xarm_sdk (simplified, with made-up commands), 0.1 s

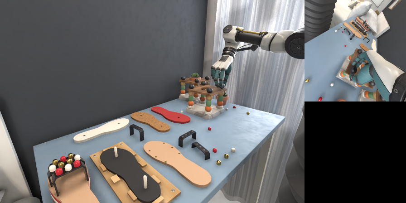R 468 -408 150, 0 0 -100, 7 100 0, 28, tips 15 25 124, 24 68 125, 6 68 125, -10 40 66, -22 39 60. Base. Camera 141 373 346, 69 -64 -33, -69 -72 -4
arm.set_servo_cartesian([468.2, -408.1, 149.6, 179.7, 0.0, 175.9])
arm.set_gripper_position(252)
arm.move_thumb(15.0, 24.6, 124.3)
arm.move_index(23.8, 67.5, 125.4)
arm.move_middle(6.0, 68.4, 125.0)
arm.move_ring(-9.9, 40.3, 66.2)
arm.move_little(-21.6, 39.2, 59.7)
base.move(0.0, 0.0, 0.0)

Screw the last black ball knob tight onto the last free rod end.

arm.set_servo_cartesian([468.3, -408.4, 150.0, 180.0, 0.0, 178.2])
arm.move_thumb(14.6, 24.0, 124.1)
arm.move_index(23.7, 68.0, 125.2)
arm.move_middle(6.0, 68.2, 125.0)
arm.move_ring(-9.9, 40.4, 65.9)
arm.move_little(-21.2, 39.1, 59.3)
base.move(0.0, -0.1, 0.0)
